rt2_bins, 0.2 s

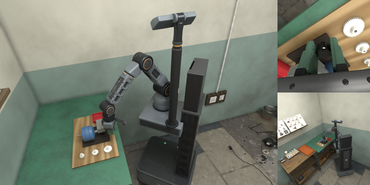R 264 408 107, 1 0 -100, -31 95 0, 25. Base. Camera -269 1034 931, 38 -74 -56, -91 -42 -6

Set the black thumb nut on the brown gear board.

0 128 128 97 128 129 126 255 128 128 128
